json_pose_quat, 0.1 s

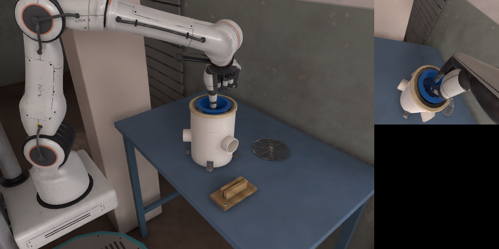R 565 -137 224, 3 5 -100, 71 70 6, 0, tips 22 53 175, 23 81 177, 10 64 89, -14 61 80, -31 59 72. Base. Camera -14 -768 664, 50 69 -53, 80 -60 -2
{"arm": {"position": [0.565, -0.137, 0.224], "rotation": [0.005, 0.388, 0.921, 0.029], "gripper": 0.000, "thumb": [0.022, 0.053, 0.175], "index": [0.023, 0.081, 0.177], "middle": [0.010, 0.064, 0.089], "ring": [-0.014, 0.061, 0.080], "little": [-0.031, 0.059, 0.072]}, "base": [0.000, 0.000, 0.000]}

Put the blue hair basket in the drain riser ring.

{"arm": {"position": [0.564, -0.137, 0.214], "rotation": [0.006, 0.388, 0.921, 0.028], "thumb": [0.023, 0.063, 0.172], "index": [0.025, 0.071, 0.173], "ring": [-0.015, 0.060, 0.080], "little": [-0.030, 0.059, 0.072]}}
